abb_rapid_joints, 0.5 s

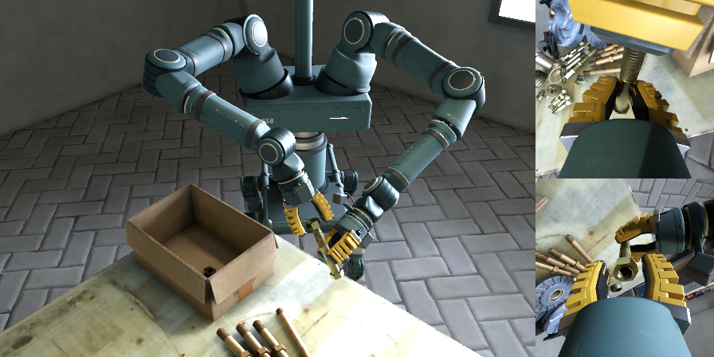R joints 33 73 57 97 88 -43 44, 634 -32 196, 31 39 -87, -36 89 27, 46. L joints 36 83 42 93 135 12 101, 659 6 121, 59 -69 -41, -79 -40 -47, 16. Torso joints 61. Camera 1517 -141 933, -82 1 -57, 3 100 -3
T_ROB_R: MoveAbsJ [32.9,72.9,56.7,96.6,88.3,-43.4,43.7], vmax, fine, tool0;
T_ROB_R: g_MoveTo 46.1;
T_ROB_L: MoveAbsJ [36.2,83.5,41.6,92.6,135.3,12.3,100.9], vmax, fine, tool0;
T_ROB_L: g_MoveTo 16.4;
Set_torso [60.7];

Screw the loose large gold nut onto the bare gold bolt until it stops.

T_ROB_R: MoveAbsJ [32.9,72.4,56.7,96.8,89.2,-42.8,-20.2], vmax, fine, tool0;
T_ROB_R: g_MoveTo 44.9;
T_ROB_L: MoveAbsJ [36.1,82.8,41.5,93.1,135.7,12.4,101.1], vmax, fine, tool0;
T_ROB_L: g_MoveTo 7.1;
Set_torso [56.9];
